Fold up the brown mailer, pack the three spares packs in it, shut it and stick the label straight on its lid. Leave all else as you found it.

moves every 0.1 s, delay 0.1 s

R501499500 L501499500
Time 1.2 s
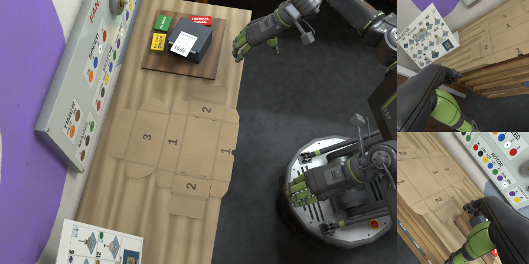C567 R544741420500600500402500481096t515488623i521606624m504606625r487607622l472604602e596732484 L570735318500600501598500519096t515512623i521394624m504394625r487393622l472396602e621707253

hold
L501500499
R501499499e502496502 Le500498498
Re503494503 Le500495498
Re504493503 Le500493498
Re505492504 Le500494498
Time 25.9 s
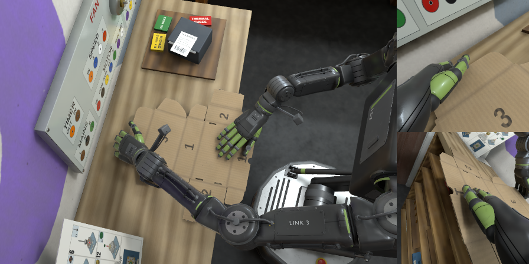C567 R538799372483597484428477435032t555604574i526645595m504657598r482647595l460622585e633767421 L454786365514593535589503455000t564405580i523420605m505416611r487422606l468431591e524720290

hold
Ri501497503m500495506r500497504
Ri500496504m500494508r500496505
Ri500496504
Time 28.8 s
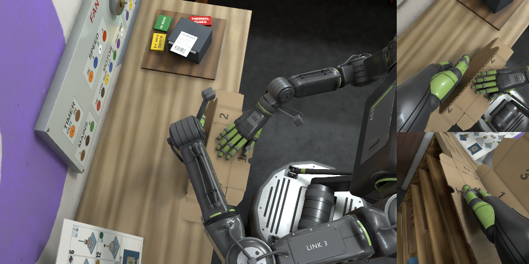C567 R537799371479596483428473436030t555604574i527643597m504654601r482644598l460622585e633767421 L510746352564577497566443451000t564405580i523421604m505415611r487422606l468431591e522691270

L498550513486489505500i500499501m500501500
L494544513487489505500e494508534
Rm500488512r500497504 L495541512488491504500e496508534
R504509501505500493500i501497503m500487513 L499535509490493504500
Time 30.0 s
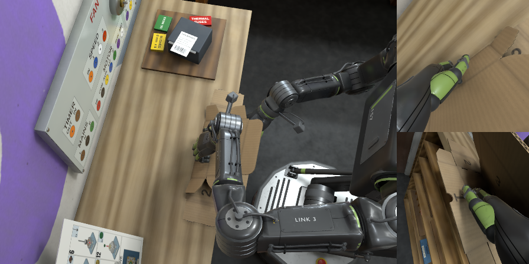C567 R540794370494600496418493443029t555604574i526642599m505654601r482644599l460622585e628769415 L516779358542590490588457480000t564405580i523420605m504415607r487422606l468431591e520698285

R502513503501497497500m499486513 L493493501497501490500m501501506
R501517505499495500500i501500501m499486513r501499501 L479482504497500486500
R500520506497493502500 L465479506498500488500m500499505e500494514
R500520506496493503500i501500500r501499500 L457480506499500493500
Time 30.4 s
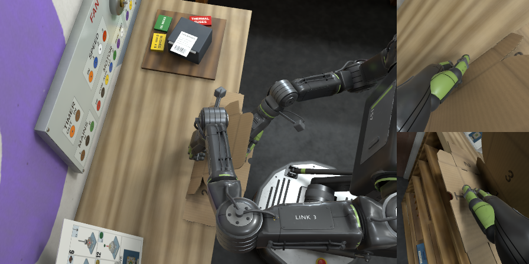C567 R539796370486599490423483439029t555604574i527643598m504654601r482644599l460622585e631768418 L508773360555583487580444481000t564405580i523420605m505416613r487422606l468431591e520696289

R500518505498494501500i501500500m500486513r501500500 L457480502m499500500
R501515503500496499500 L462477496500501500500m500500497
R503512502m500485514r500499501 L466466489501503503500m500500497
Ri500498502 L469456482502505505500
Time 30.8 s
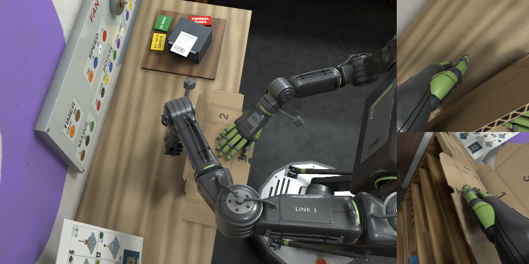C567 R537799371480596483428474436030t555604574i528644596m504654601r483645597l460622585e633766421 L492762358556582485579442480000t564405580i523420605m505416612r487422606l468431591e520693293

L473449474502508507500e500473480
Ri499498501m500485515 L479448469502510508500e503473470
R504507501m500484515 L487452464503512508500e505476462
R504503501i499498502r500498502 L494457457505516509500e509481450
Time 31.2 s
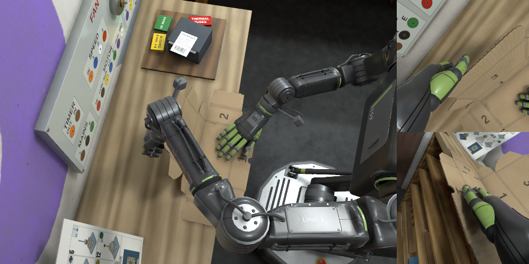C567 R537799371480596483428474436030t555604574i527644596m504654601r483645597l460622585e633767421 L482741346544588482581452466000t564405580i523420605m505416611r487422606l468431591e521682281

R503493501m500484515 L504459446507523511500e517486433
R503484501i500498503r500498502 L513466444508529512500e525495427
R503479501i500501500m500486512r500501500 L521480454510532512500e528506434
R504481500i500501499m501493506r500502499 L527499473511533510500e526516448
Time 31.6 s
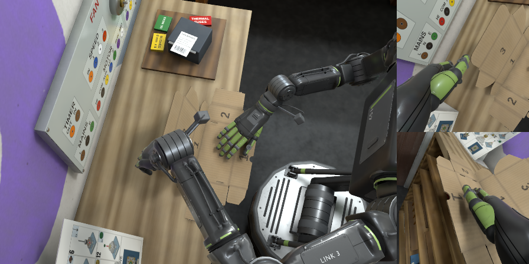C567 R538793371483598486427478435023t555604574i527642598m504640614r483643599l460622585e631766422 L484728324519596480567473431000t564405580i523420605m505416611r487422606l468431591e530680251

R508488498500500499500m501504498 L531520496512536508500e520522464
R515496493498500499500m500513489r500500499 L535536514513538506500e512526479
R526501487497500500500i500501499m500512488r500501499 L537542525512537504500e504526492
R536502481496500501500r500500499 L534538526511531502500e499522500
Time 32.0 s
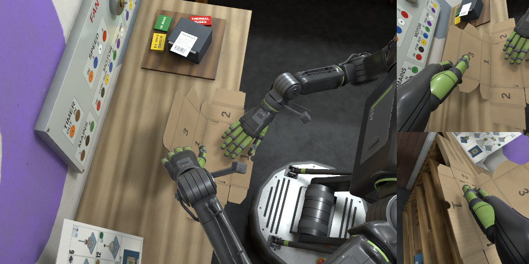C567 R544790368484597484427477436028t555604574i527643597m504650606r482645597l460622585e636766421 L497741327501600493523493403000t564405580i523420605m505416611r487422606l468431591e536690240

R543503477495500501500m500503496 L525527520508520501500
R545502476495500501500 L515514512504510500500
R543502477495500501500e542493489 L507505505
R537501480495500500500e537492489
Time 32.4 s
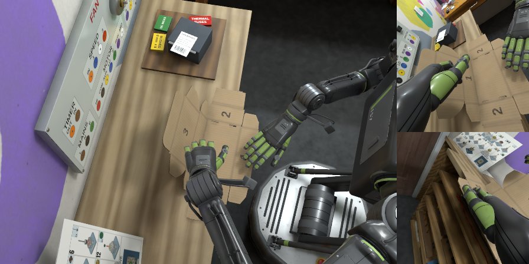C567 R562792358482596477427471438030t555604574i527644597m504653602r483645597l460622585e654766417 L504749333500600500503500400000t564405580i523420605m505416611r487422606l468431591e535694241

R526501486 L500500500500500500500
R516501492498500500500
R507500496
hold
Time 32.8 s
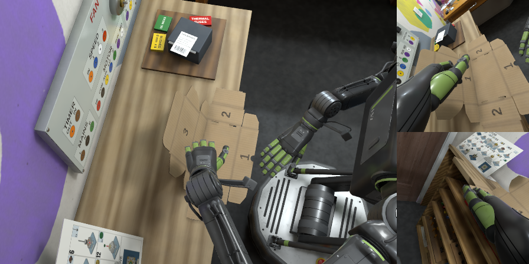C567 R570792353482595473427469439030t555604574i527644597m504653602r483645597l460622585e662763415 L504749333500600500503500400000t564405580i523420605m505416611r487422606l468431591e535694241

hold
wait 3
L501499501
L501499502
hold
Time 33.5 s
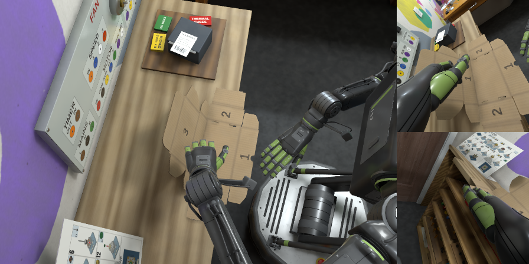C567 R570792353482595473427469439030t555604574i527644597m504653602r483645597l460622585e662764415 L504749333500600500503500400000t564405580i523420605m505416611r487422606l468431591e535694242

hold
hold
Lt504504502i500498503
Lt513527518i499492513m500496504r500498503l500499501
Lt502559536i499482518m500492508r500490510l501493508
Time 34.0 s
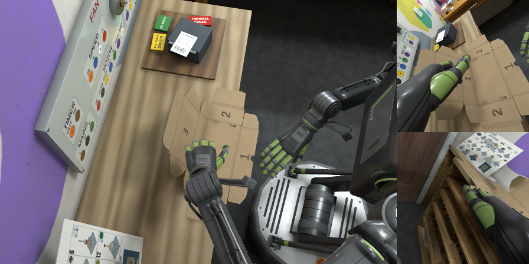C567 R570792353482595473427469439030t555604574i527644597m504653602r483645597l460622585e662764415 L504749333500600500503500400000t570412585i523416611m505414613r487421607l468431591e535694242

Lt469583541i498478513m499486511r500480514l502479514
Lt442579524m499487509r501477511l503470509
Lt455548507i499496500m500492504r501487505l502474500
Lt474523497m500493502l502490498
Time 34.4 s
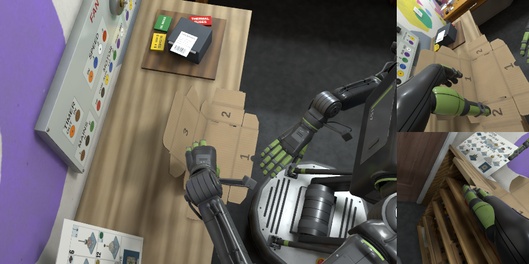C567 R570792353482595473427469439030t555604574i527644597m504653602r483645597l460622585e662764415 L504749333500600500503500400093t525504625i521395625m504398625r487396622l471399603e535694242

Lt490508498i500499500r500497500l502499500
hold
Lt497497501i500501500m500502500r500502500l501508504
R502500500 L503502505500501500500t499487501i500514501m500512500r500512500l500506504
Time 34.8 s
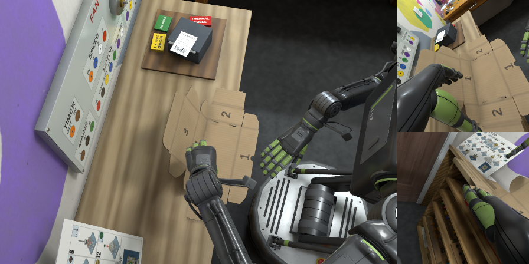C567 R570792353482595473427469439030t555604574i527644597m504653602r483645597l460622585e662764415 L504749333500600500503500400096t515511623i521396625m504394625r488394622l472400604e535694242

R503501498 L505507512500503500500t500487501i500514501l500505503
R504502497 L508515521500505500500t500489500i500511500m500512500r500511500l500510503
R505502496 L510522529500506500500t500490500i500510500m500512500r500511500l500511503
R504502497 L511527532500506500500t500495500i500503500m500512500r500511500l500508501
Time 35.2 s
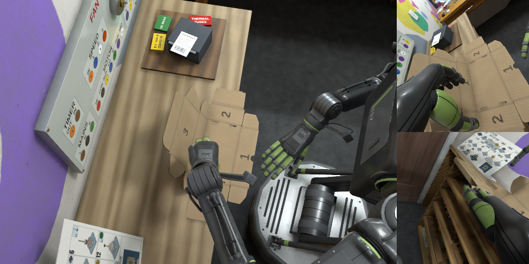C567 R571793352483595473427469439030t555604574i527644597m504653602r483645597l460622585e663763414 L507756341500600500496500400068t515495625i521413626m504410625r488410622l472413609e531697248

L510529529500506500500t500496500i500503500m500505500r500504500
L508529522500505500500t500497500i500503500m500503500r500503500
R501499500 L505528513t500497500
L503528506t500500499i500499500m500501500
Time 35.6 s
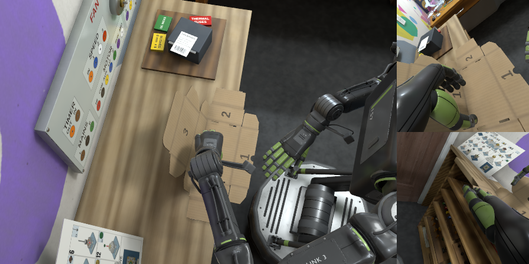C567 R571793351482595473427469439030t555604574i527644597m504653602r483645597l460622585e663763414 L510769351500600500490500401058t515490625i521418626m504417626r488417622l472416609e527704257

L502529503t500492499i500503499m500503499e500512505
L501528502t500499500i500500499m500501500e500511505
L501525501t500500501i500501500e500510505
L501520501t500502500
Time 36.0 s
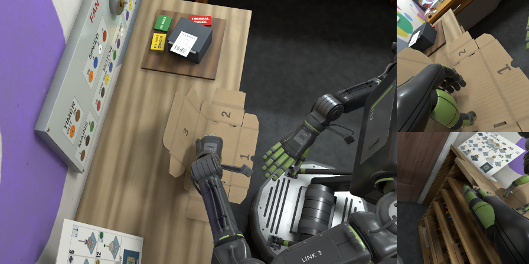C567 R571793351482595473427469439030t555604574i527644597m504653602r483645597l460622585e663763414 L510781352500600500490500401055t515488624i521418625m504418625r488417622l472416609e527709260

R501499500 L501515501
R501508500 L501513500
R500520500499499502500 L501510500
R500530500498499502500 L500508500
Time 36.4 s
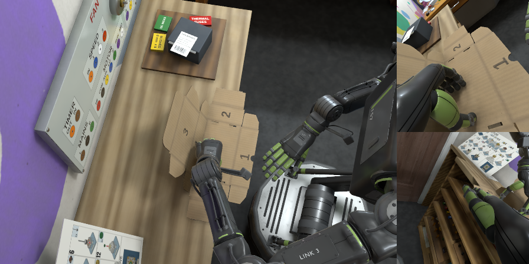C567 R571797351482594473428468439030t555604574i527644597m504653602r483645597l460622585e663763415 L511786352500600500490500401054t515488624i521419625m504419625r488417622l472416609e527712261

R498534501497500503500 L500509499i500499500
R493527502 Lt500499501m499498501
R486513504499500502500 Li500498500
R478504504499500501500 Lm499497501
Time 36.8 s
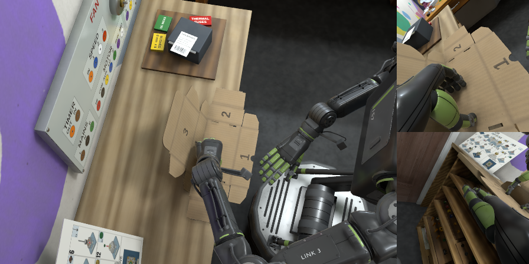C567 R569808351478593470429464440030t555604574i527644597m504653602r483645597l460622585e660763418 L510786352500600500490500401054t515489624i521420625m504420625r488417622l472416609e527712261

R471500506499500501500 L500509498500500500500t499499500i500497500
R476493505 Lm500497500
R487485503 Lt499498500m500496500
R495478501501500499500l499501500e499502494 L501509498
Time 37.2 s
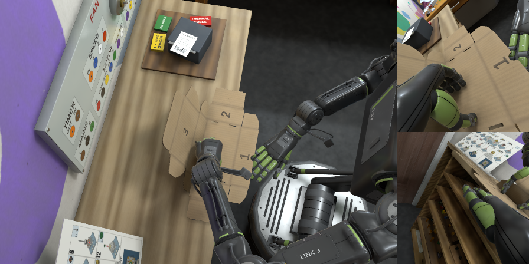C567 R560806353478593469429463440030t555604574i527644597m504653602r483645597l461622585e652765420 L510786352499600500490500400056t516489624i521418625m504418625r488417622l472416609e527712261

R496472502502500497500l499501500e498503492
R493470503503500496500r500499501 Lt498498500m500498501
R487470504503500497500l499501499
R482475505503499498500 Lm500499501
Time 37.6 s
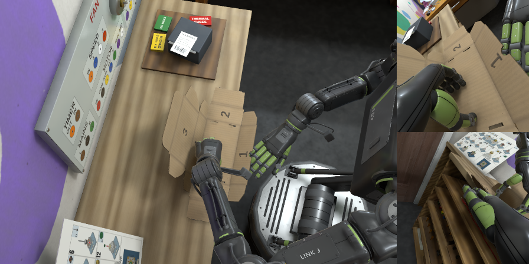C567 R558796354483595473427469438030t555604574i527644597m504653602r483643599l461620589e649767417 L510786352499600500490500400057t516489624i521418625m504417625r488417622l472416609e527712261

R477480506503499498500l499502497
R474487507503500499500r500502499l499504495 Lm500500501
R472493507502500499500r499500500 Lt499498501
R473502506r499502498l496506493 Lt499497501i500500501
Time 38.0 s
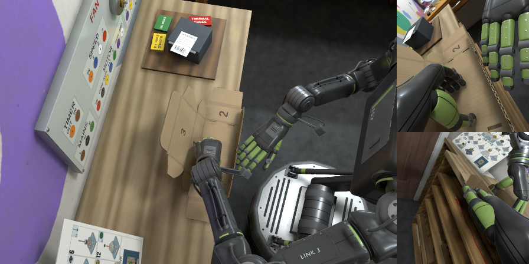C567 R549790357487596476427474437030t555604574i527644597m504653602r483643599l464619590e637768418 L510786352499600500490500400057t514489624i521417625m503417625r488417622l472416609e527712261

R475510506r498502498l495505493 Lt500497501i500501500
R481514505r498503497l495504493 Lt501497500
R487513504r497502497l496503495 Lt502493500i500503500m501502500
R495507503r496500499l496501498 Lt503489499i500505500m501503500
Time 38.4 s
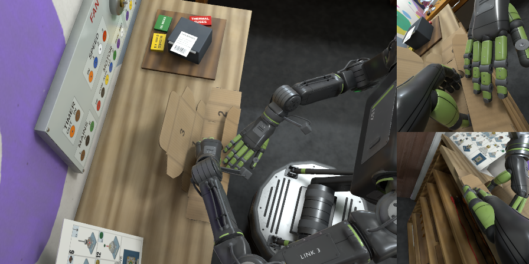C567 R541794358485596475428472436030t555604574i527644597m504653602r486646596l461625581e632768418 L510786352498600500490500400056t512489625i521418625m503417625r488417622l472416609e527712262

R500501502l496501499
R509490499r495496504 Lt503491499
R520479497r494500499l498499501e511501497 Lt503495500i500503500
R533474498r494502496e522500499 Lt502498500i500501500m500501500
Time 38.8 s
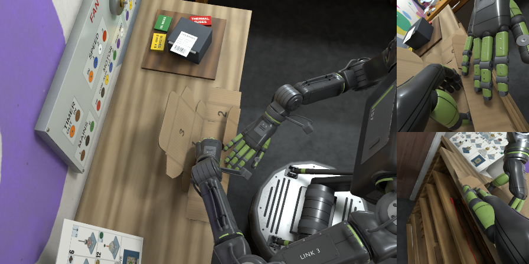C567 R545789358485596476428473436030t555604574i527644597m504653602r483642602l457626581e634768418 L510786352499600501490500400051t514485624i521420626m504419625r488417622l472416609e527712261

R543475501r496504494l500499502 Lt502499500
R543479509r498503494l502498503 Lt502500500
R534483518r502500499l503498503 Li500499500
R524487541502496501500r503500500 Lt502501501m500499500
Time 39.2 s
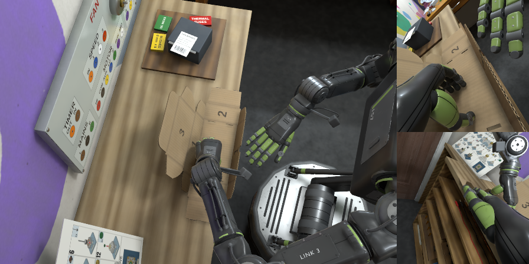C567 R562780361486596476427474437030t555604574i527644597m504653602r480643600l459623584e648765423 L510786353499600501490501400051t513486624i521420625m504419625r488417622l472416609e527712261

R518490567504492503500r503500500e525454567
R514493577504492503500r501504495e526442568
R511495569502494502500r500504495e524443552
R502494549498503497500e514462530
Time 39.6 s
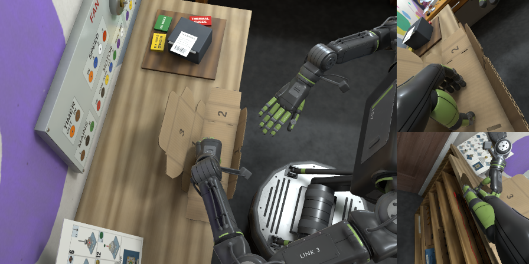C567 R569777390484596479435474428030t555604574i527644597m504653602r483642602l460623585e659743449 L510786353499600500490500400052t513486624i521420625m504419625r488417622l472416609e527712262

R491491527492515490500 Lt502501500
R475489514484527485500
R460488510477535482500
R448490514471539483500
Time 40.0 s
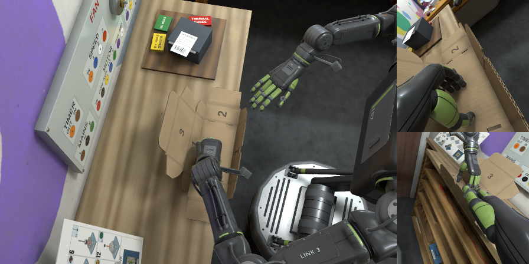C567 R560772399492592462411476462030t555604574i527644597m504653602r483642602l460623585e656745449 L510786353499600500490500400052t513486624i521420625m504418625r488417622l472416609e527712261

R441493521467540487500
R444498527467538492500
R452502529471534497500e485529466
R466504525479526500500
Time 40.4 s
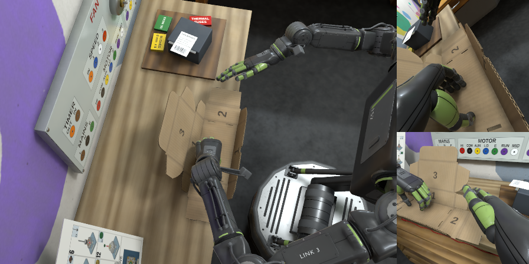C567 R536770408474568431404486523030t555604574i527644597m504653602r483642602l460623585e646757437 L510786353499600500490500400052t513486624i521420625m504419625r488417622l472416609e527712261

R481504516487516501500
R492502507495507501500
hold
R500500500500501501500
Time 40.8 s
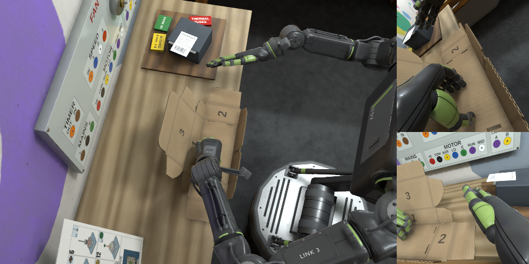C567 R530771413463559428408489538030t555604574i527644597m504653602r483642602l460623585e645761432 L510786353499600500490500400052t513486624i521420625m504418625r488417622l472416609e527712261

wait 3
R500499499
Rt501500500r499504495
Rt518487505i499497502m500499501r500504495
Rt530457520i497493506m500494504r501502498l501500500
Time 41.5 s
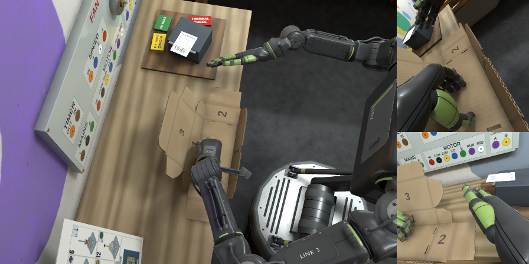C567 R530771413462558428409488539030t557603575i527644597m504653602r482642601l460623585e645761432 L510786353499600500490500400052t513486624i521420625m504418625r488417622l472416609e527712261

Rt517424534i496491507m500484506r503494503l504501500
Rt478403535i496490507m500484504r504490504l507501500
Rt437406515m500486501r503490503l508501499
Rt440438497r502495500l505501499
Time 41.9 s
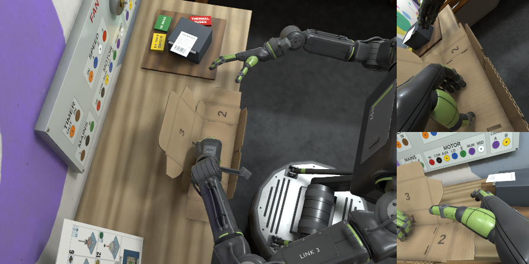C567 R530771413462558428409488539096t566511616i522632606m505635608r486634605l466624584e645761432 L510786353499600500490500400052t513486624i521420625m504418625r488417622l472416609e527712261

Rt464468489
Rt487488492
Rt500495495
Rt496499498
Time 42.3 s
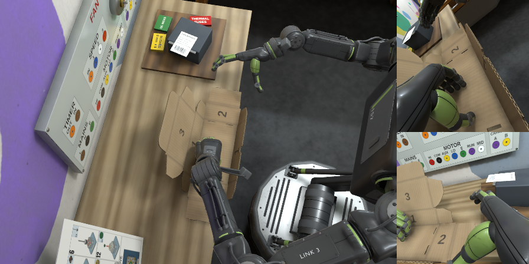C567 R530771413462558428409488539096t516464608i521630607m505630608r488631605l469625583e645761432 L510786353499600500490500400052t513486624i521420625m504418625r488417622l472416609e527712261

R495507496500501499500t498500499
R489518491500504498500t498500499
R485525485500505498500
R485528481501505498500
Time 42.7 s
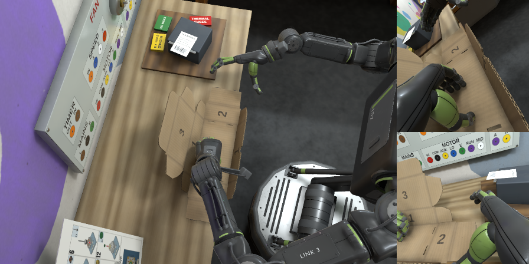C567 R527776411461559430410490542096t515464606i521630607m505630608r488631605l469625583e642764427 L510786353499600500490500400052t513486624i521420625m504418625r488417622l472416609e527712261

R487522477501504498500
R491513473
R493505475
R494503479
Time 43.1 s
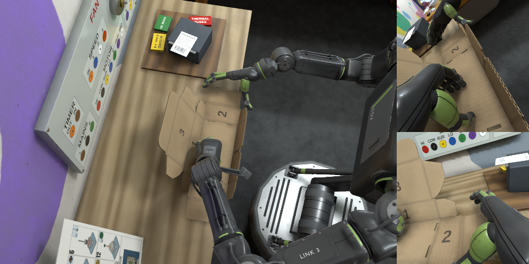C567 R522784401459560432412492546096t515464606i521630607m505630608r488631605l469625583e639768417 L510786353499600501490500400052t513486624i521420625m504418625r488417622l472416609e527712261

R489500486500498500500
R481499492500496500500
R480498495500493500500t502500501
R486499495500491500500
